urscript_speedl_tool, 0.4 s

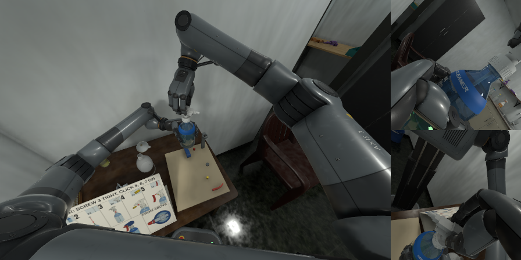R -39 312 375, -2 100 -1, -43 -2 -90, 11, tips 17 30 123, 25 58 124, 6 57 125, -13 51 121. L -25 448 369, 58 3 -81, -81 -1 -58, 64, tips 17 2 124, 26 -78 125, 6 -78 125, -16 -81 122. Base. Head 6 49. Camera 805, 0 75 66, 100 0 0

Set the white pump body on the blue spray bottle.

speedl(in_tool([-0.001, 0.001, 0.022, 0.00, 0.00, 0.00]), a=5) # right
rq_move(255) # right
set_thumb([0.000, 0.000, 0.000]) # right
set_index([0.000, 0.000, 0.000]) # right
set_middle([0.000, 0.000, 0.000]) # right
set_ring([0.000, 0.000, 0.000]) # right
speedl(in_tool([0.000, 0.000, 0.000, 0.00, 0.00, 0.00]), a=5) # left
rq_move(125) # left
set_thumb([0.000, 0.000, 0.000]) # left
set_index([0.000, 0.000, 0.000]) # left
set_middle([0.000, 0.000, 0.000]) # left
set_ring([0.000, 0.000, 0.000]) # left
set_base([0.000, 0.000, 0.000])
set_head([0.00, 0.00])
